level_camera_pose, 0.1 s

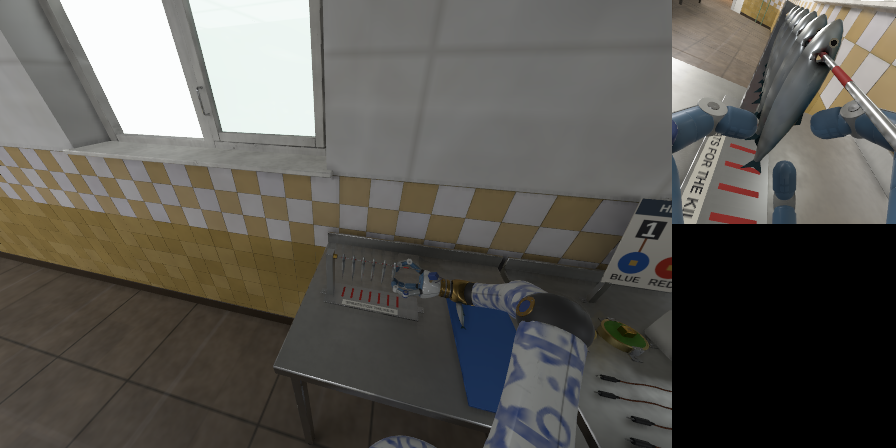R 193 570 545, -95 2 31, 31 5 95, 41, tips 0 -29 132, 25 14 132, -24 15 132. Base. Camera 1579, 0 54 84, 100 0 0
R548642386405502531531505595041t500500500i500500500m500500500 B500500500

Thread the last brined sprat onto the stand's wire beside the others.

R556643384405503531531506595042
